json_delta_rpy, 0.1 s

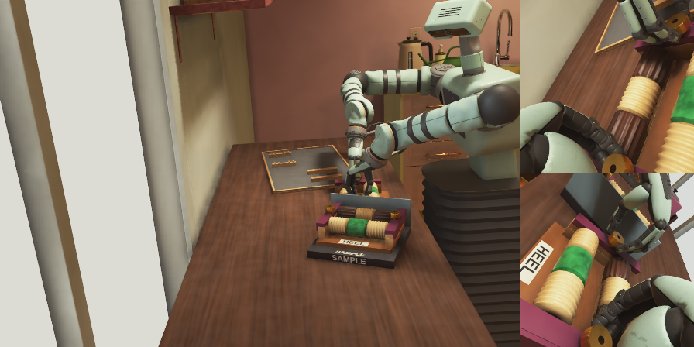R 432 118 68, 0 -1 -100, 36 93 -1, 19, tips 12 24 104, 20 56 106, 6 55 105. L 442 285 69, -1 0 -100, -85 52 1, 19, tips 12 -23 105, 20 -54 106, 6 -55 105. Base. Camera 609 1730 625, 7 -95 -31, -100 -5 -8

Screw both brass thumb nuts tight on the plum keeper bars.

{"right": {"position": {"x": 0.0, "y": -0.6, "z": -0.2}, "rotation": {"roll": -0.1, "pitch": -0.1, "yaw": -9.0}, "grip": 0.05}, "left": {"position": {"x": 0.4, "y": 0.1, "z": -0.2}, "rotation": {"roll": 0.0, "pitch": -0.1, "yaw": -9.1}, "grip": 0.05}}
